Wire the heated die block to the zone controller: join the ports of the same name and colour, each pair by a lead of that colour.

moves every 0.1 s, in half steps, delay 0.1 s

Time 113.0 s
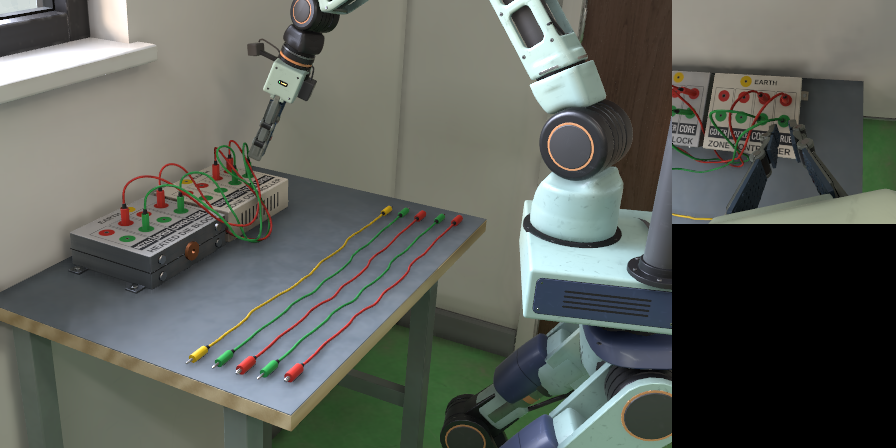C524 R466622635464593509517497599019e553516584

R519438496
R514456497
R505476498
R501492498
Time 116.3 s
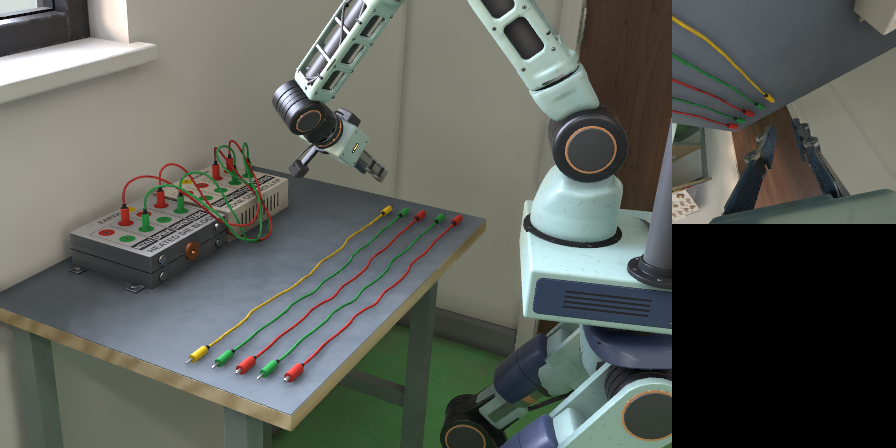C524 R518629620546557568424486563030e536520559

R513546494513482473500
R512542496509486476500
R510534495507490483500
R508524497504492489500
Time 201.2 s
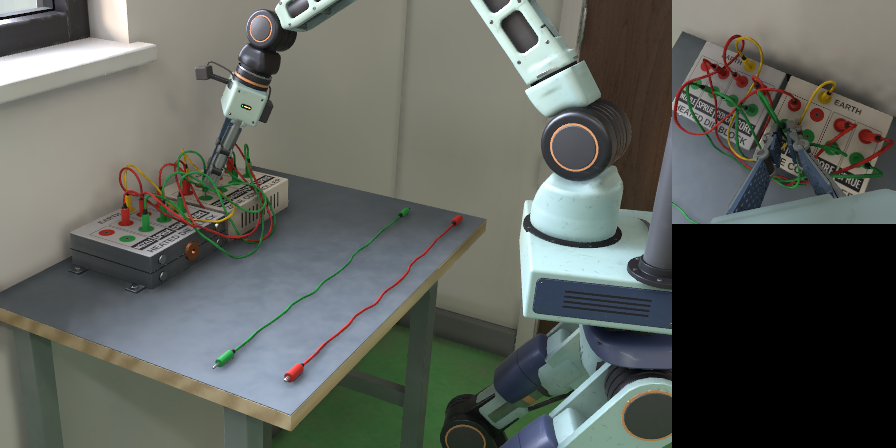C524 R446629606462592495482498598010e544521582

R502524501
R502524501
R502530501
R504534501
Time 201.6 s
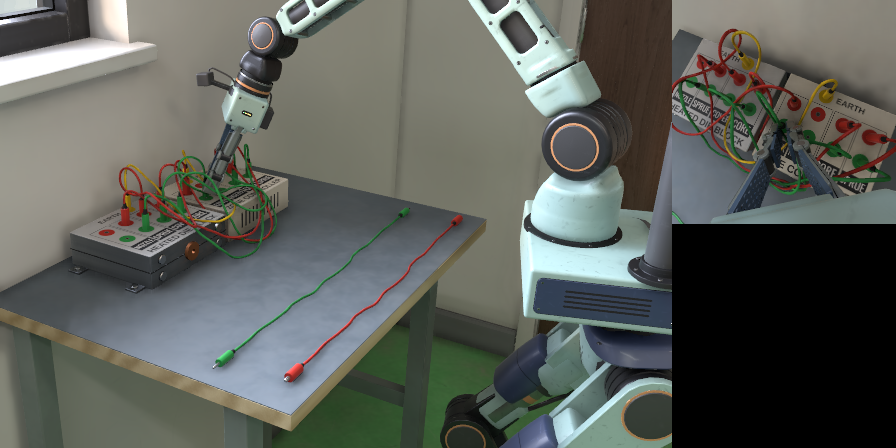C524 R446631606461592495482497598010e543522583

hold
hold
R502514501
R500502500
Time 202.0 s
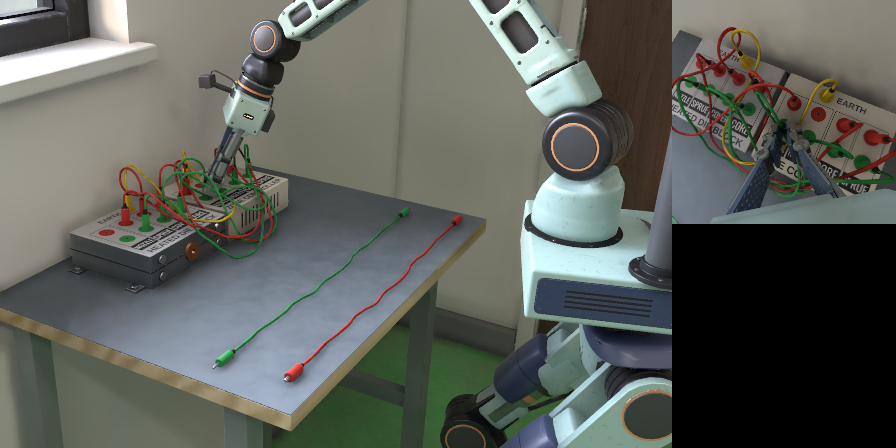C524 R446632606460591495482498598010e543522584

R500498500
hold
hold
R500498500500500500510
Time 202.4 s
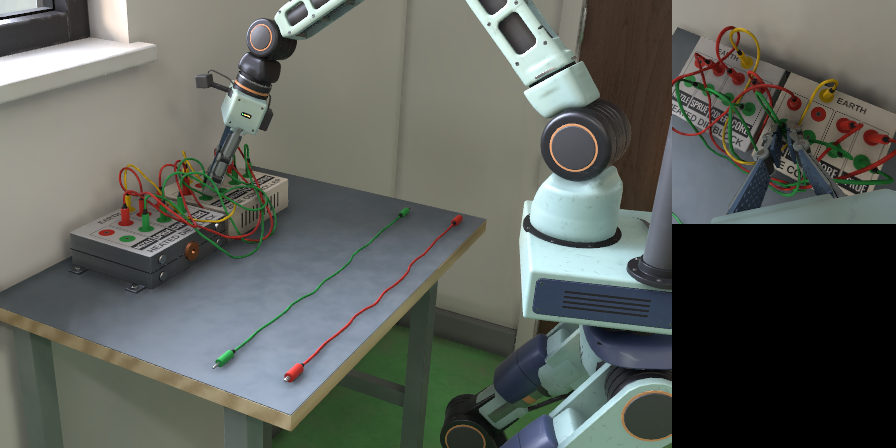C524 R446632606462592495482498598010e543522583

R500498500500500500508
hold
hold
R502494501
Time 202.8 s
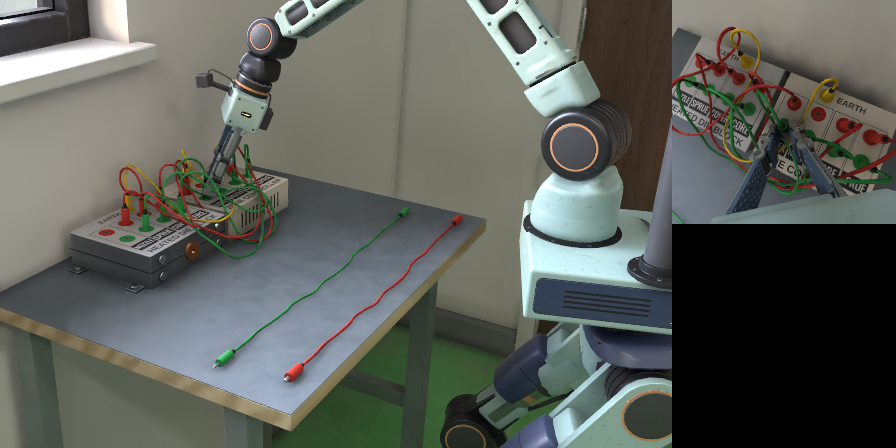C524 R446632606462592495482498598019e543522583

R506482500
R513464501
R518442503
R522430504
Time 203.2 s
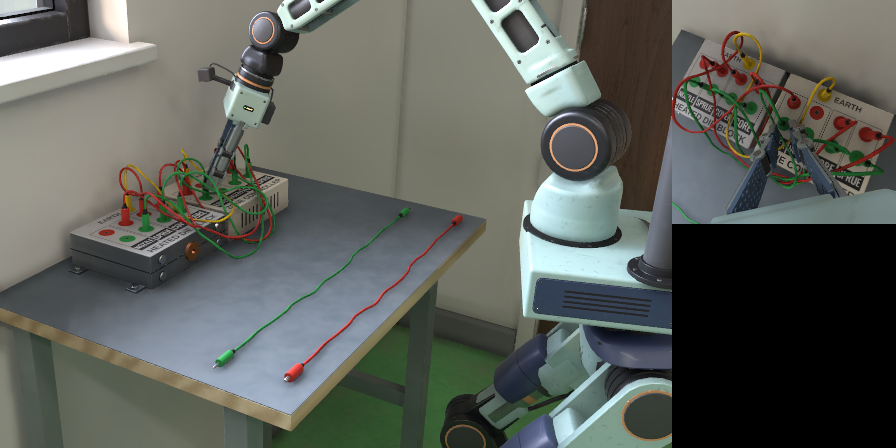C524 R447628606462592495482498598018e545520582

R523426502
R521436502
R514454501
R506476500
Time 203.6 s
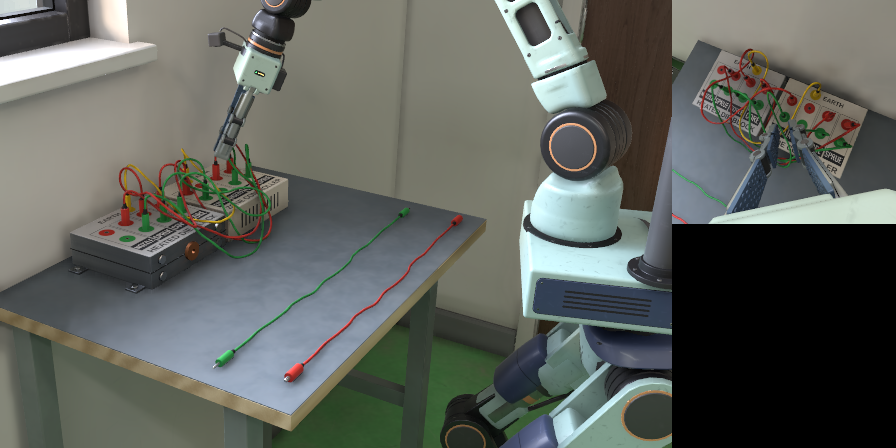C524 R452612607462592495482498598019e553514578

R502492501
hold
hold
hold
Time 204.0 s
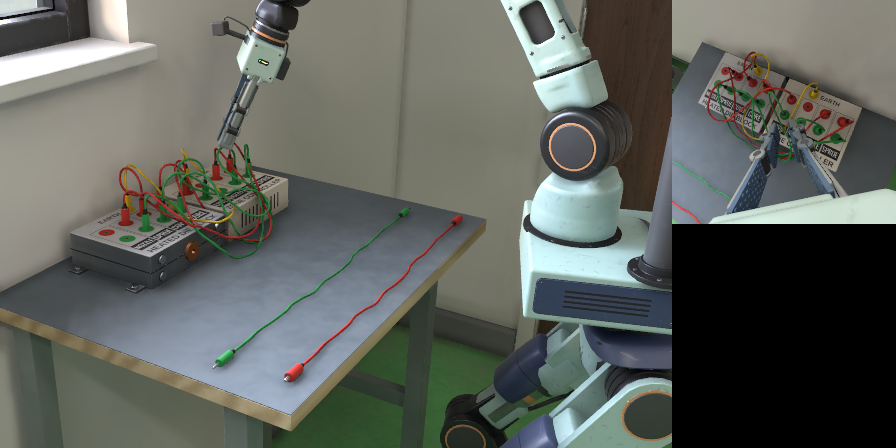C524 R453609607462592495482498598018e554513578

R513500501502498494500
R528498500506496490500
R549496502513492484500
R568498503517488479500
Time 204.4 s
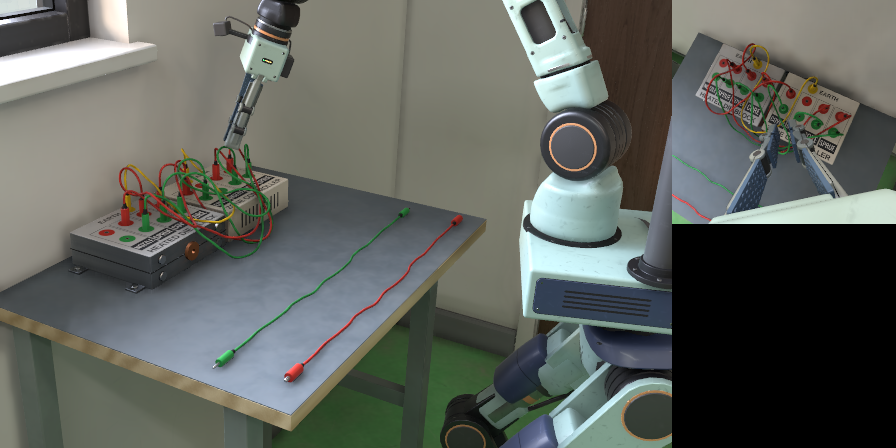C524 R457609607467594498480495598018e555512576

R578498502516486474500
R583498502518486470500
R583498502520484469500
R584498500520484469500
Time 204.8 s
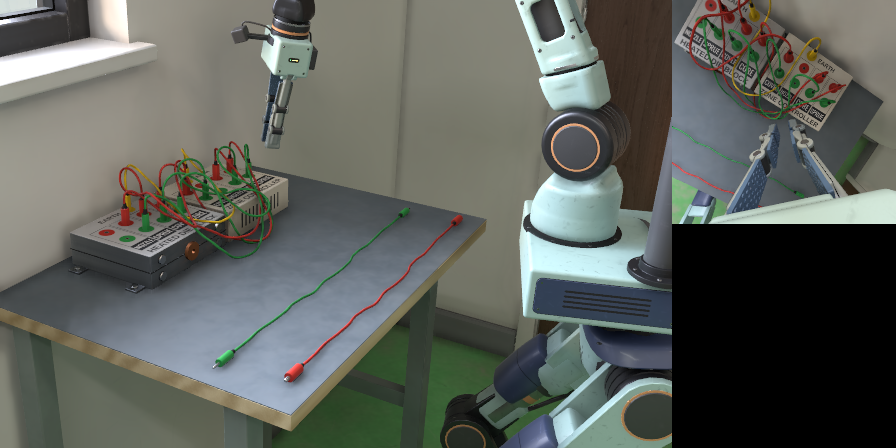C524 R475608608486599509468487594018e559508570

R585500501520486469500
R584500500520486469500
R583502502520486469500
R583506502519486469500
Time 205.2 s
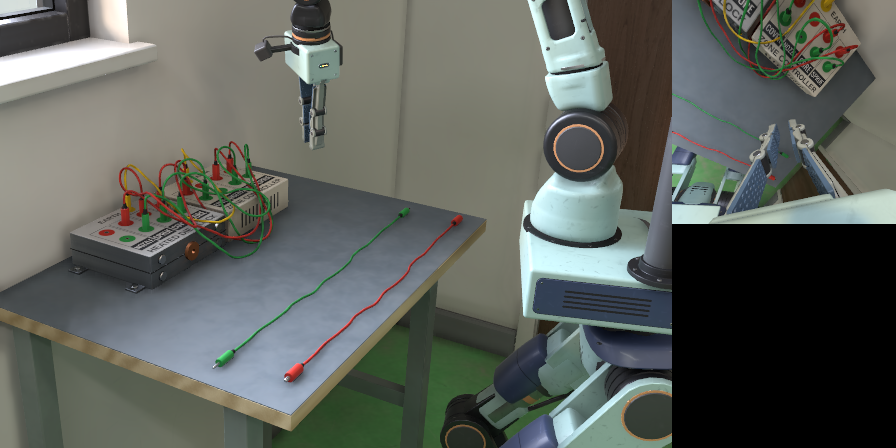C524 R493608608505597524454481587018e564505564

R584512500519486469500
R582516499520486471511
R580522499520484471500
R577530500520484469500
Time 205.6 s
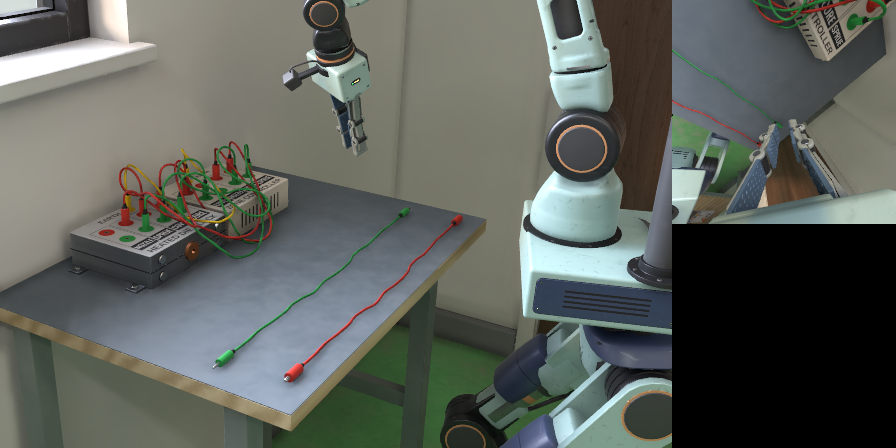C524 R511611608522589539441480578022e567503560

R575538501520486469500
R572542498520486471500
R570548497520486471500
R567552498520486469500
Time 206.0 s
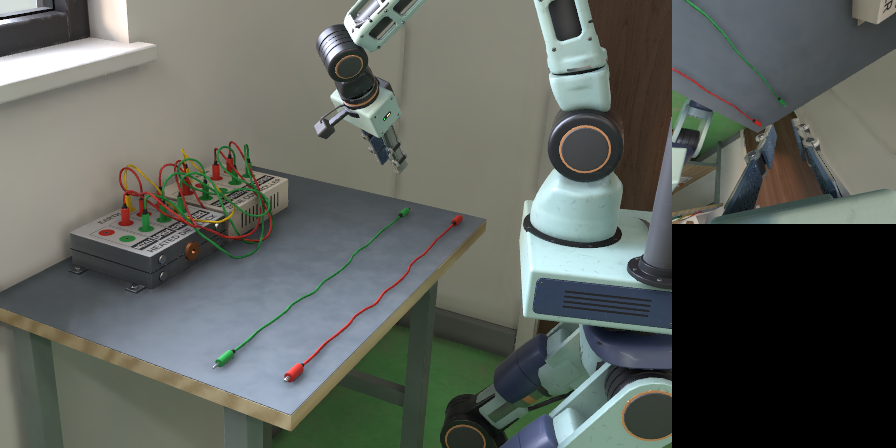C524 R527620608535575556428484568029e564504558

R565552499518486470500
R565554499518486470500
R565554499520488471500e413550503
R559552497519488473500e408562501
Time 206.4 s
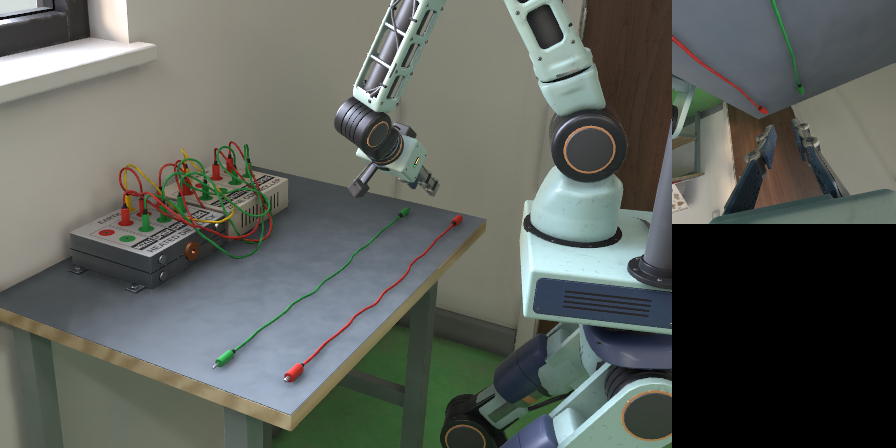C524 R543633608544554572418493556029e544514558

R553546497515488478500
R544538498512490481500
R532526500507494488500
R519516501505498493500
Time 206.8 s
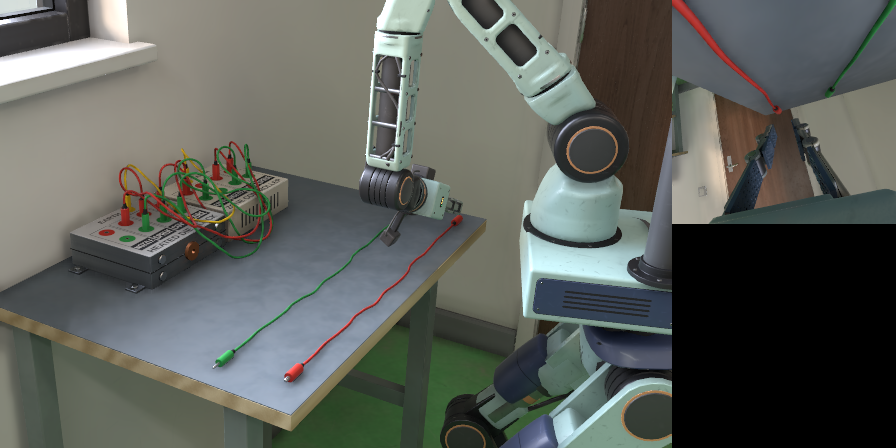C524 R552641608545541579413499550029e531524556

R511508500
R504504500
R503502499498500499500
hold
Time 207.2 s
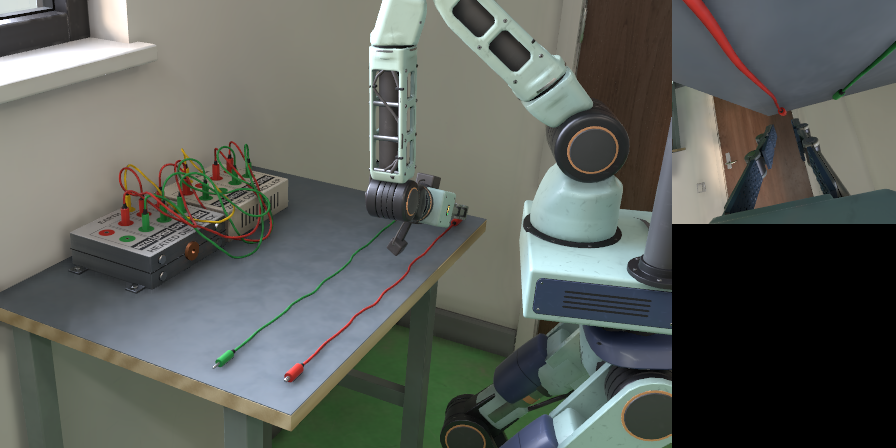C524 R555643608545539580413500549029e527528556

hold
R503502508500500500489
R507506516500498500500
R512514524
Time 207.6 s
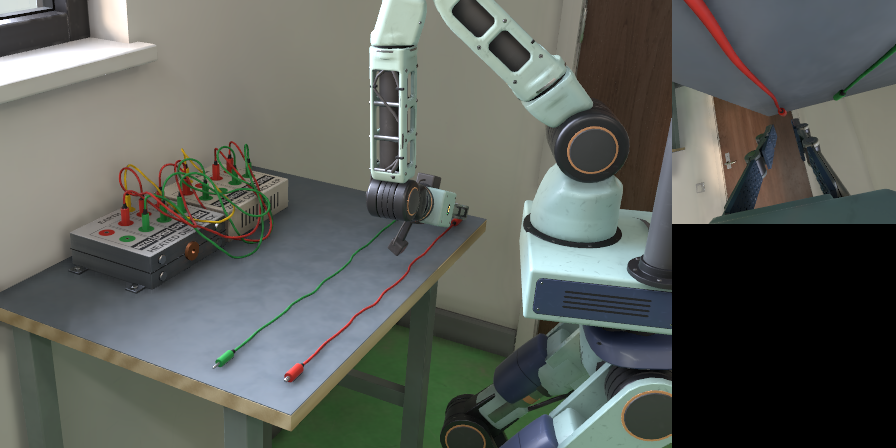C524 R555644609545539580413500549027e527529556

R513520527
R511526521499498502500
R508526514
R503520508
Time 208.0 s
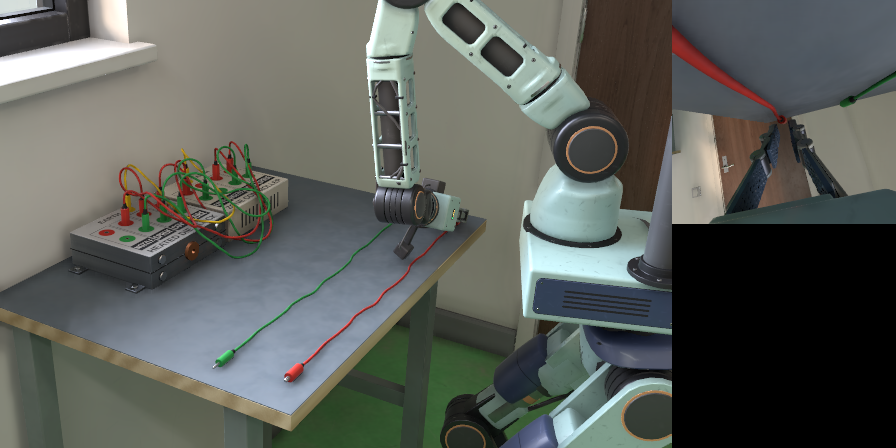C524 R558648614544540581412500548018e524532558

R500512504
R500506500
R500504500500500500500
hold
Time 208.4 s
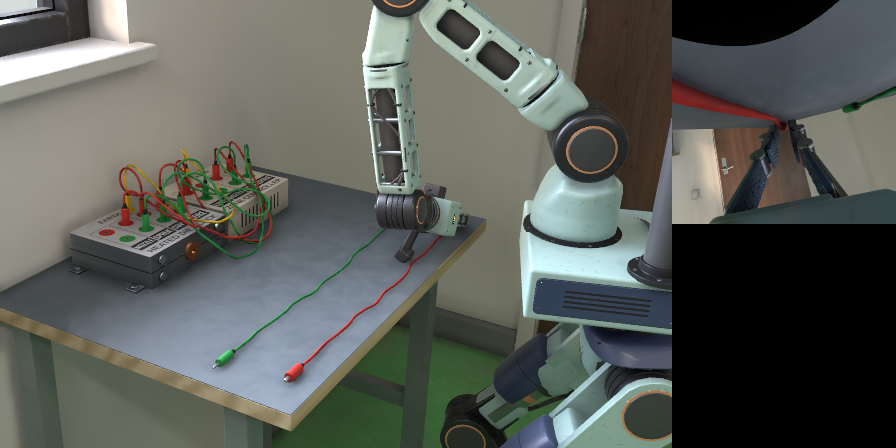C524 R558650614544539581412500548019e521535559

hold
R500504500498500499491
R500504500498500499491
R501504498498500499491
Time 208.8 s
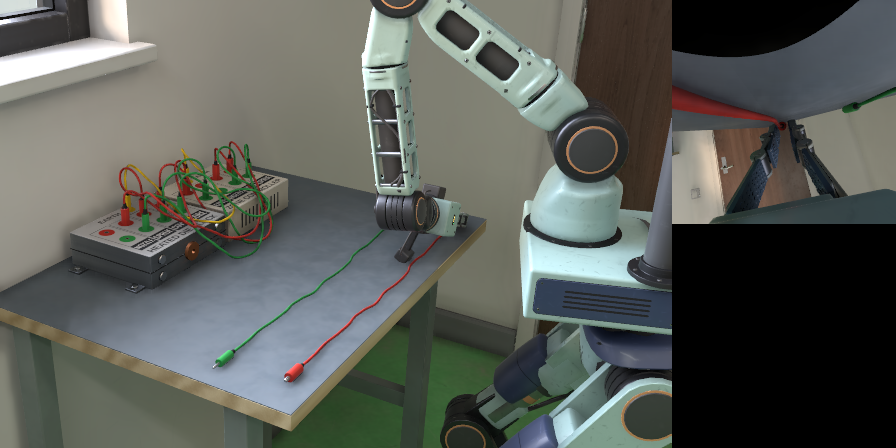C524 R557650615544539581412500547014e521536559

R503504497497500501493
R503504497497500501493
R503504499498500499494
hold
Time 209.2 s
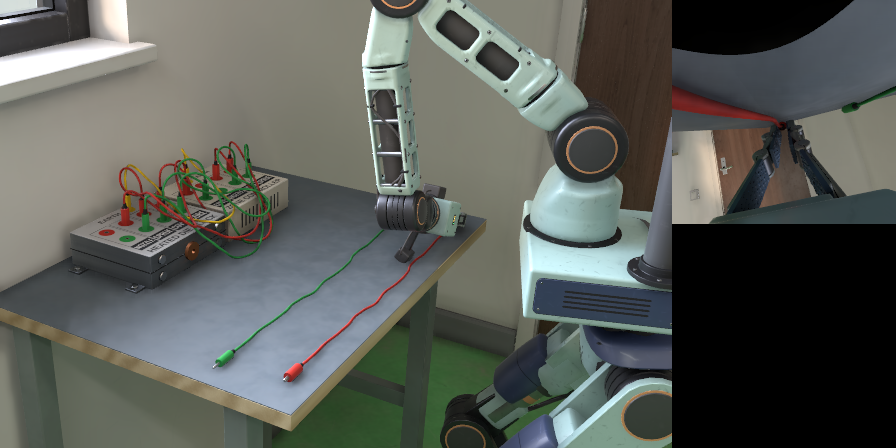C524 R558650615543539581412500547012e521536559

hold
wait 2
R498490495499504504500
R495472492497506507500
R485446488495510513500
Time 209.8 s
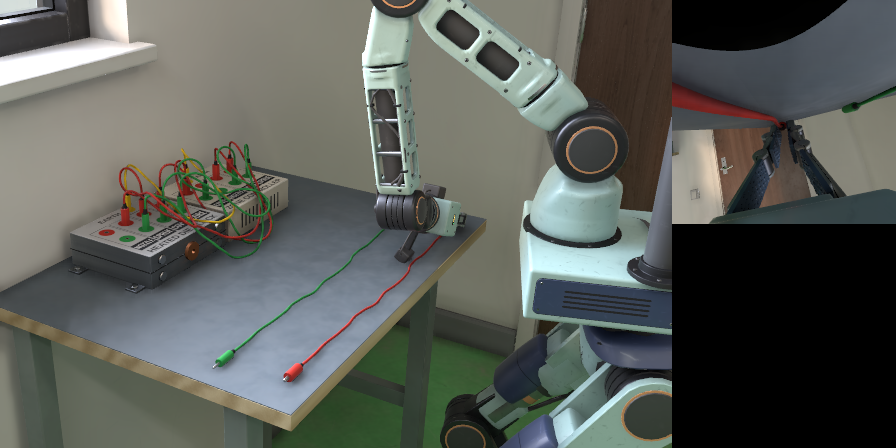C524 R557650614544539581412499548012e522535559

R473428487494516521500
R461422489492520525500
R451424494492520525500
R438430500494522528500
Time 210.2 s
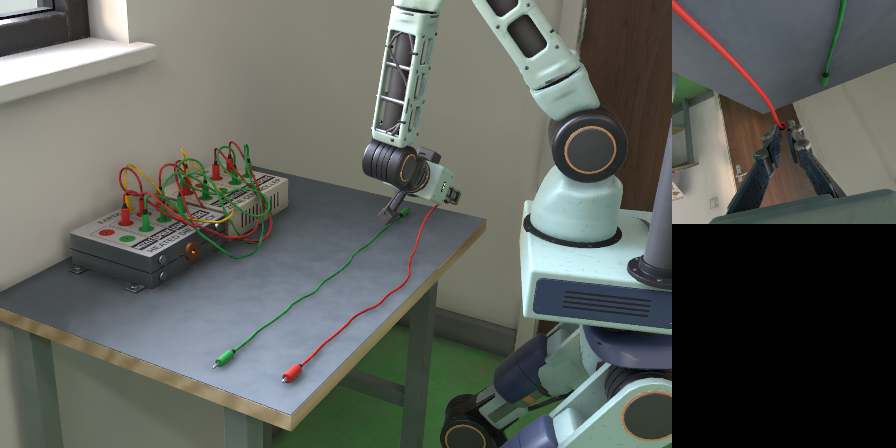C524 R552635612545550574419489557012e542515559

R430438503494522528500
R425444505492522527500
R422450506491520529500
R421452510493520529500
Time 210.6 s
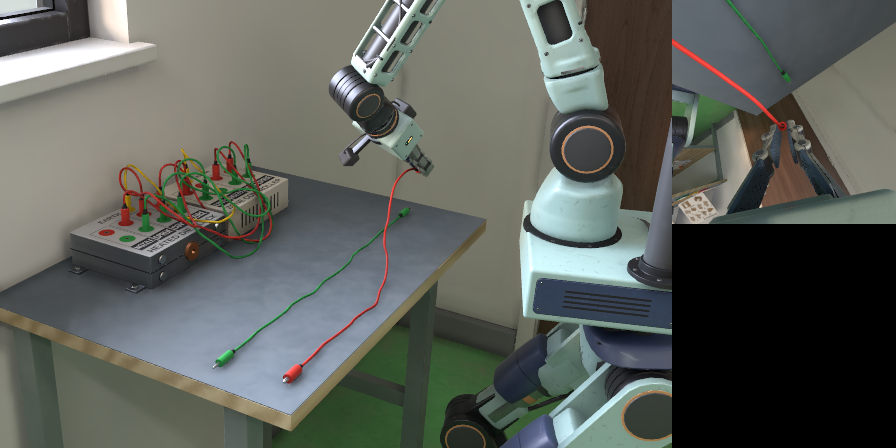C524 R535619612544566561435477573012e560506558

R423454511494520528500
R419458509494520528500
R417462509493522529500
R417472509493522529500
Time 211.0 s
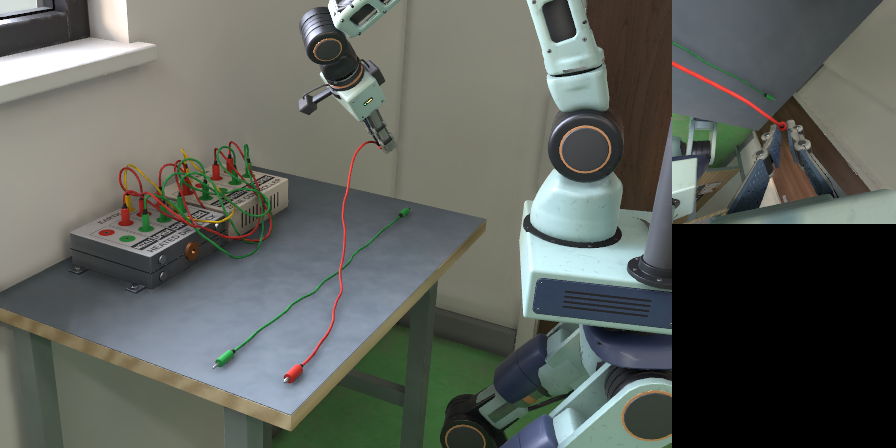C524 R518609614538578550454469583012e561506560

R417478509493520529500
R415484510493520529500
R417490509491520529500
R417494509493520529500
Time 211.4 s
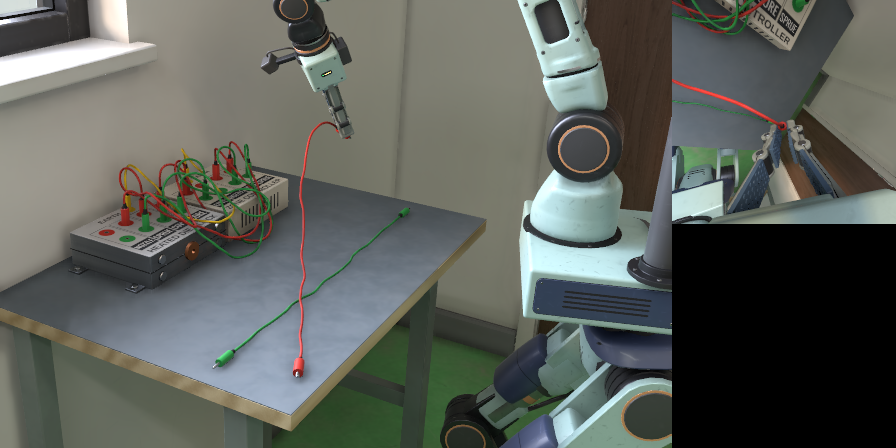C524 R502605616529587541472467590012e557507563

R417496509493520529500
R417496509492522531500
R415496508492522531500
R418498507493520529500
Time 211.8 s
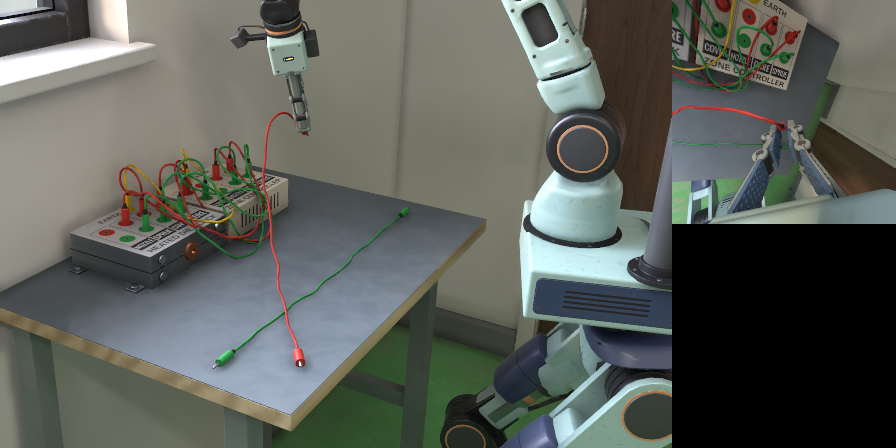C524 R483603617515594531495469595012e551511566

R418498507493520529500
R420500508491520529500
R418500507490520531500
R421506506492520531500
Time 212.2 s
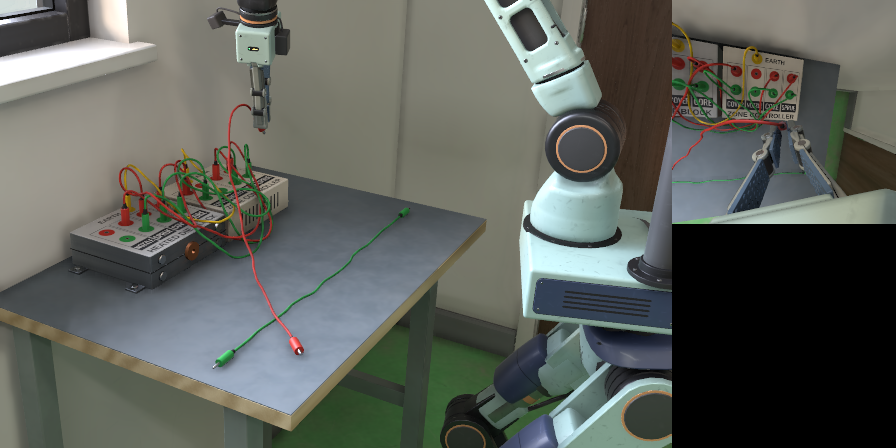C524 R465603619498597524516477596012e545516570

R422512506493522529500
R431528506493522529500
R442544505493520529500
R462560505494518528500
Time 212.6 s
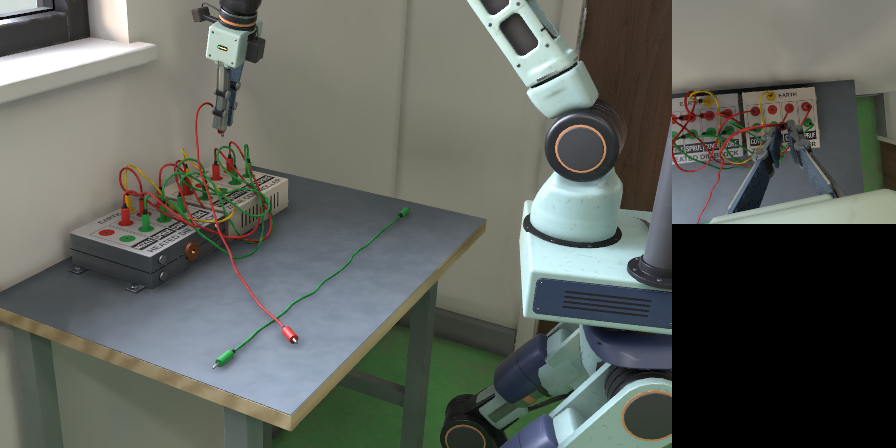C524 R448606620481596520535488593012e541520573

R480572503493516523500
R492566499495512518500
R498552495498506510500
R498534493
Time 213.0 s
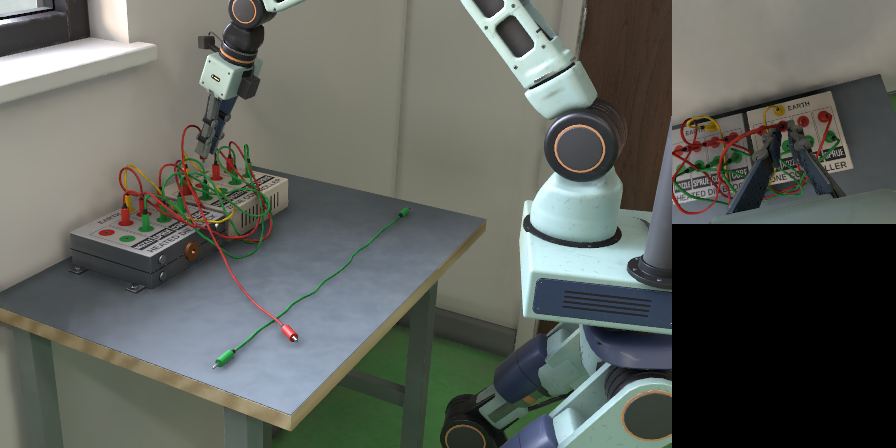C524 R442620621466592518547500588012e539522575

R498522495
R498512495
hold
R501504498
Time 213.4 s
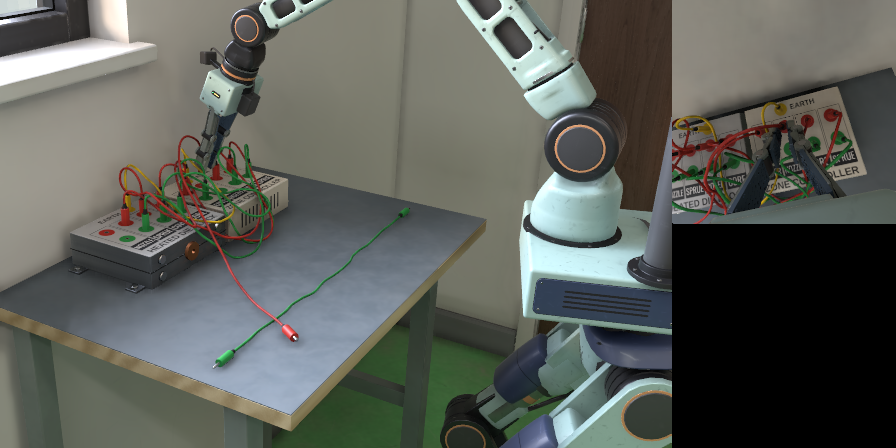C524 R441625620465592518548501588012e538523576

hold
R500504500
hold
R500502500
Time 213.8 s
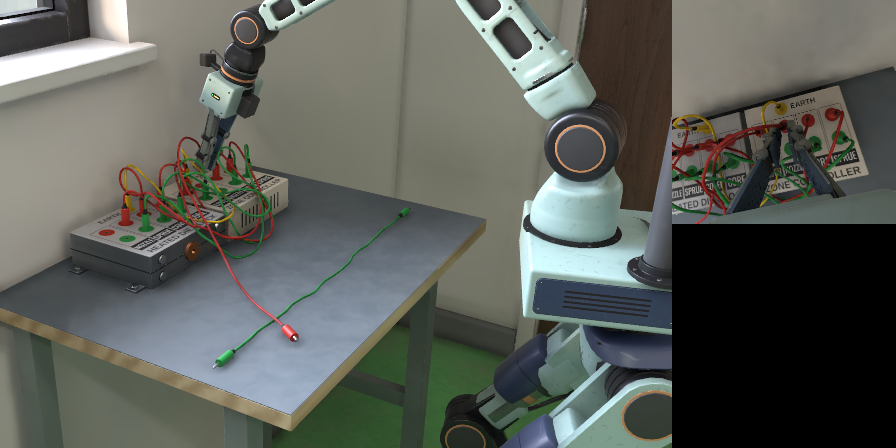C524 R441626620465592518548501588012e538523576

hold
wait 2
R498506499499502502500
R498514499
R500516500
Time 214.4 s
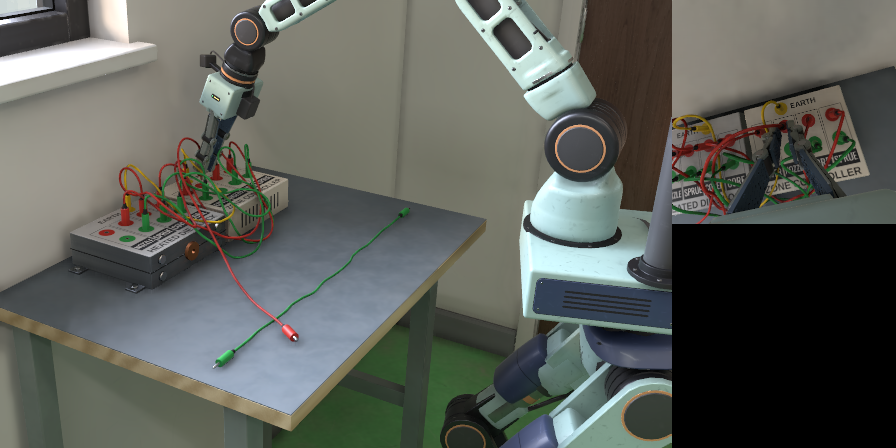C524 R441627620465592518549501587012e537524576

R500514500
R500514500
R500518500499500502500e500504511
R500522500
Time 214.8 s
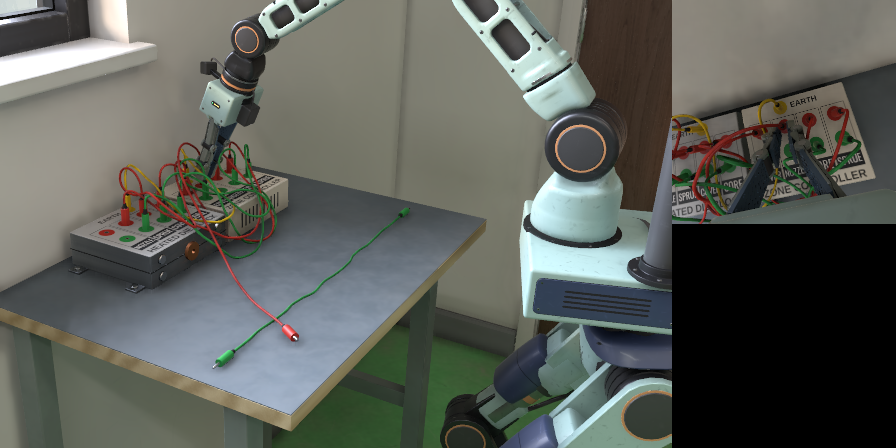C524 R441630620465592519549501587013e536524576

R501526498
R501530498
R503532499
R503530499
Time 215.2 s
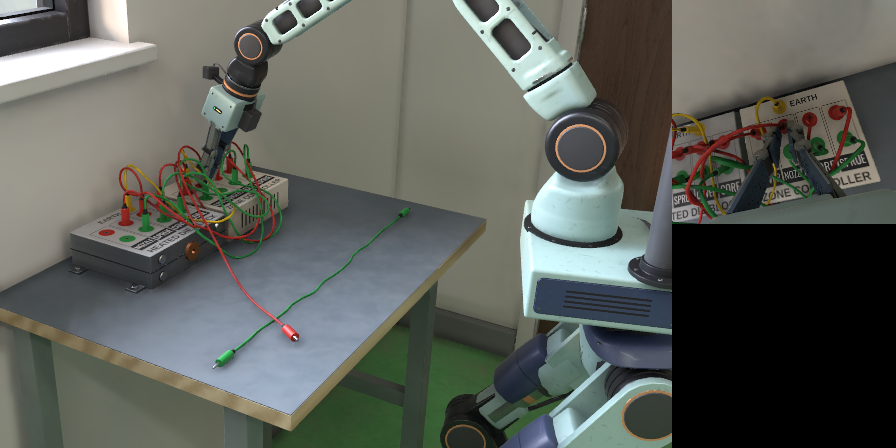C524 R441632620463591519549502587013e537524577

R503528499
R501514498
R500502500
R500500500
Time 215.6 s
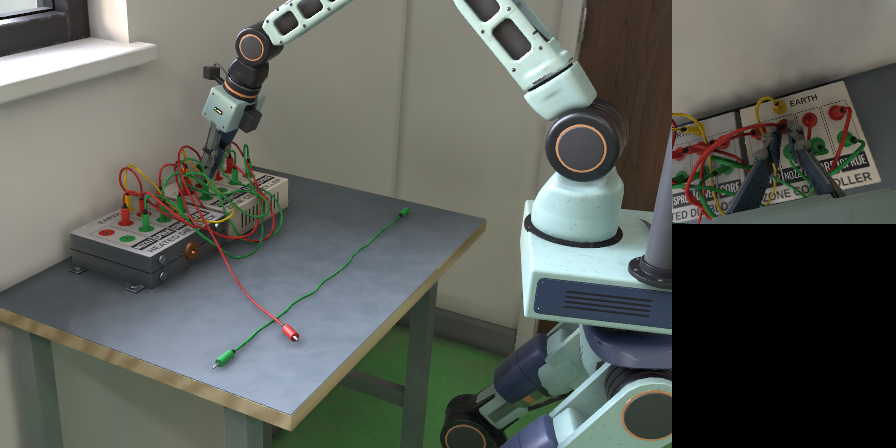C524 R441632619463591519549502587012e537524577

R500498500
hold
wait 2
R500500500500500500510
R500500500500500500508
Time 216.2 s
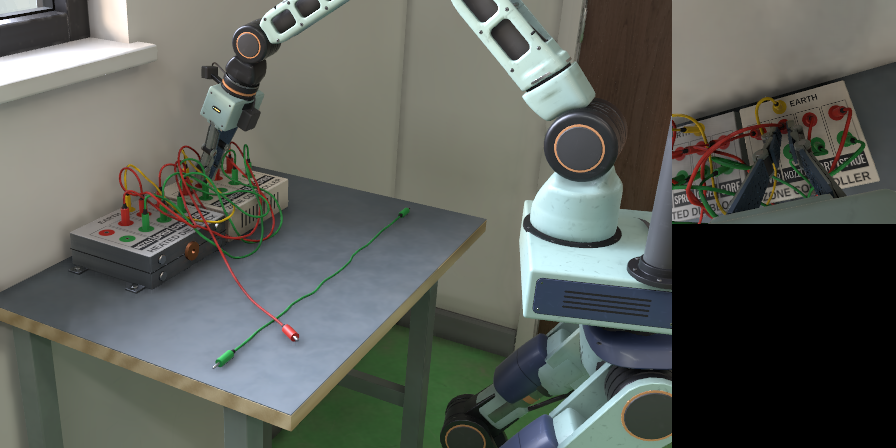C524 R441632620464591518549502587012e537525577

hold
R500500500
R500498500
R500496500
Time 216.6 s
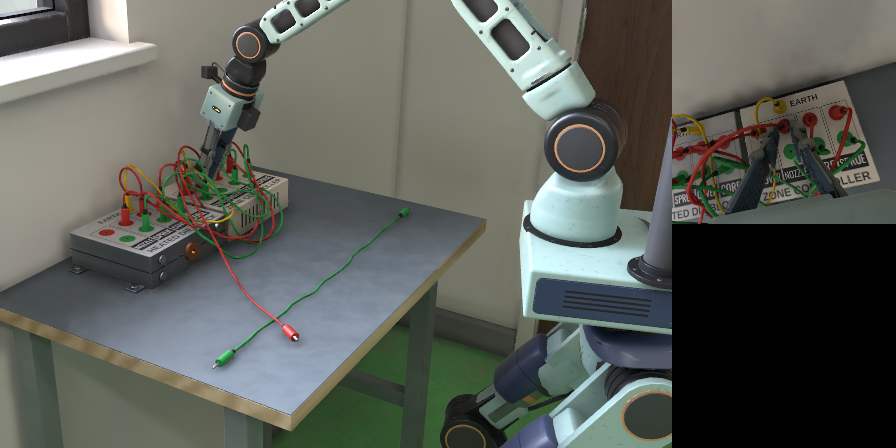C524 R441631619464592518549502587021e537524577

R499492502
R497488501
R497488501
R497490501
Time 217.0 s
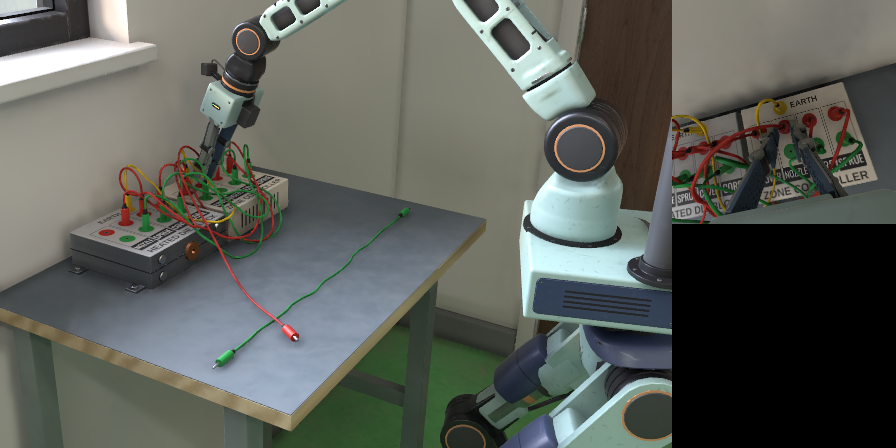C524 R441630620464591518549502587021e537524577

R497490501
R497488501
R497488501
R499490502
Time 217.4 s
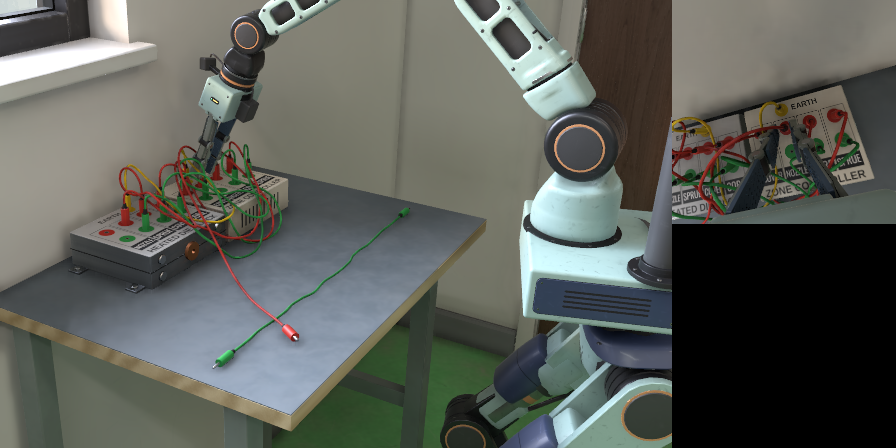C524 R440627620464591518549502587021e537524577

R499490502
R497488501
R497488501
R497488501
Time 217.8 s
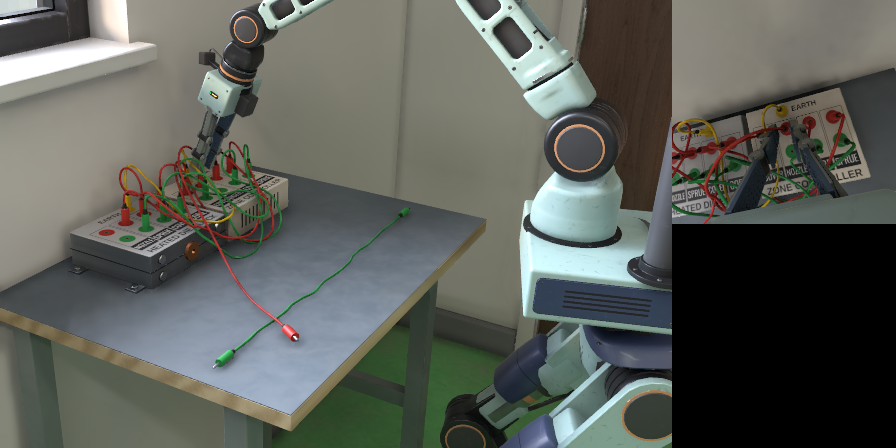C524 R440625620464592518549502587021e538523577

R497488501
R499488502
R499490502
R497490501
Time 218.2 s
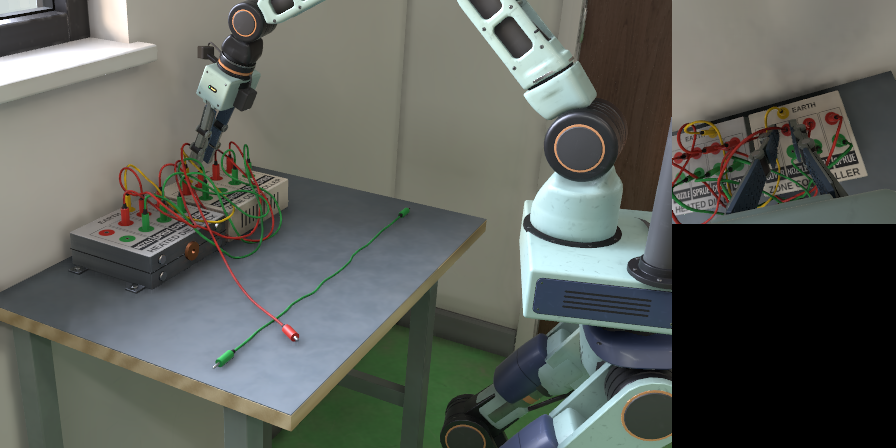C524 R440622620464592518549502587021e538523576

R497490501
R497492501
hold
R500500500
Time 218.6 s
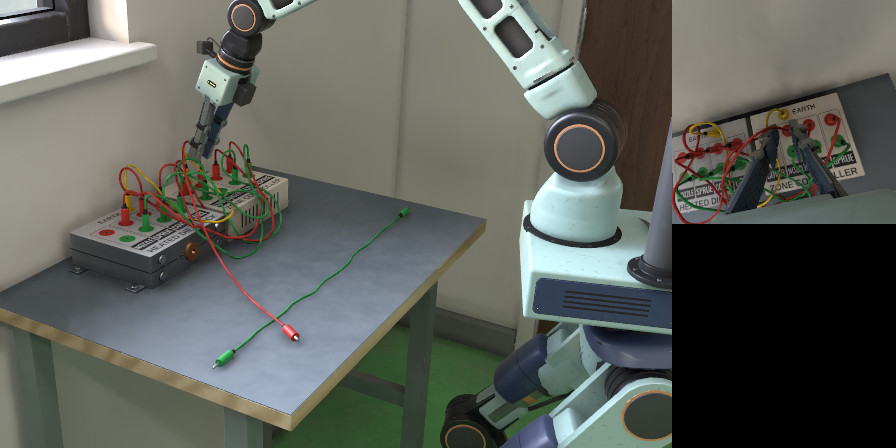C524 R439620621464592518549502587021e539522576

hold
hold
hold
R508490497
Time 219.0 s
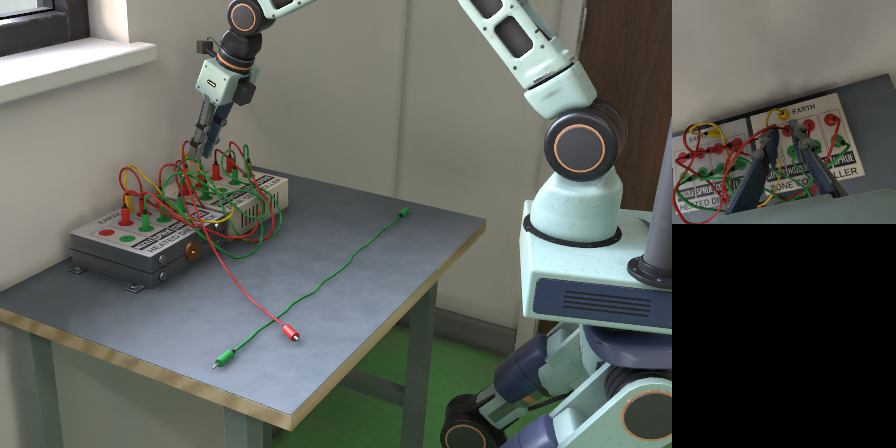C524 R439620621464592518549502587021e539522576

R516478491
R527460487
R532454483
R530458484
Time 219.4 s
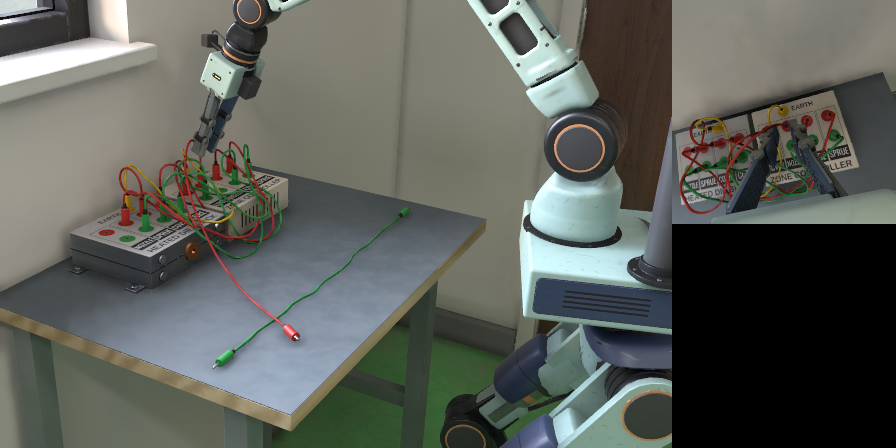C524 R443616619464591518549502587021e542519574

R520472488
R508488495
R503498499
hold
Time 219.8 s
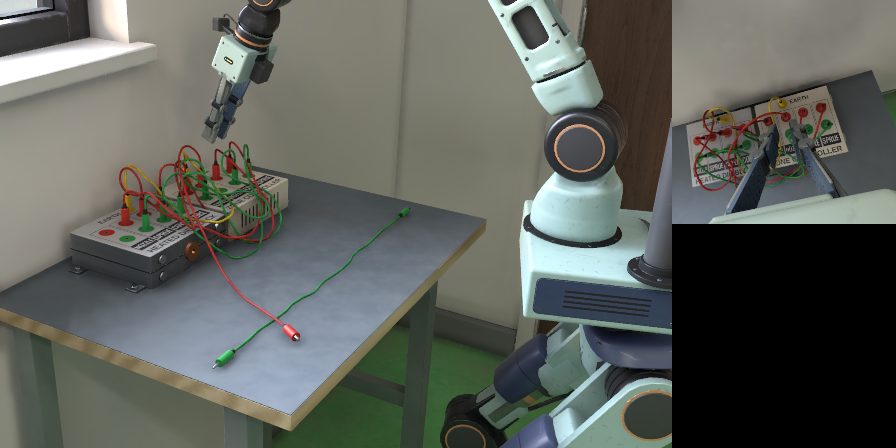C524 R447609616464591519549502587021e548514572

hold
R505498487495500496500
R509498471491502490500
R516496448487506484500
R523498430480508479500
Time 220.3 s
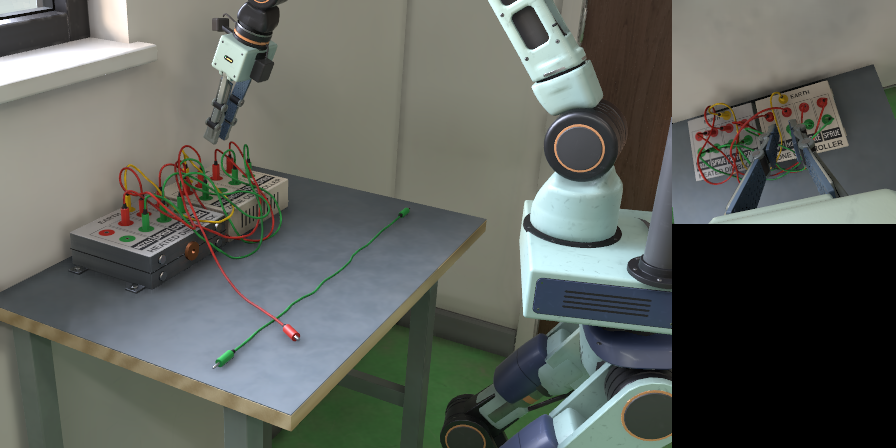C524 R448609614467593516549503587021e548514572

R527496420477508476500
R527498418475508475500
R528498412474508473500
R527498414474508473500
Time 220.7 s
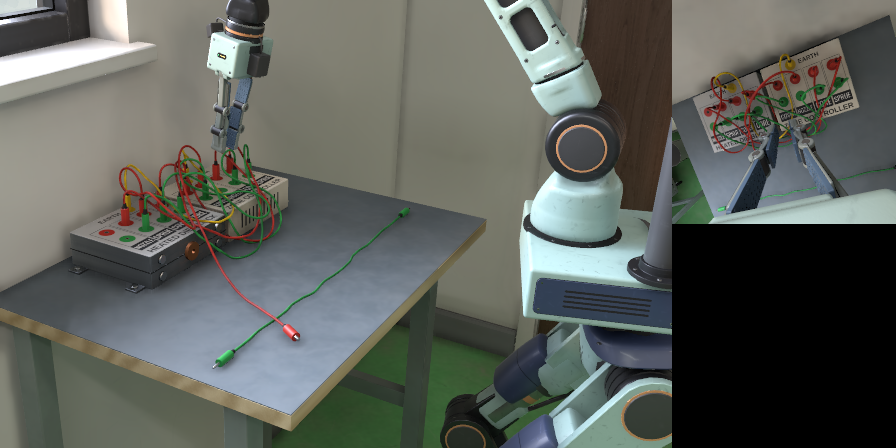C524 R454608597484599502556508583021e545515569

R528498416474508473500
R529498415473508475500
R527498414475508475500
R528498416476508474500
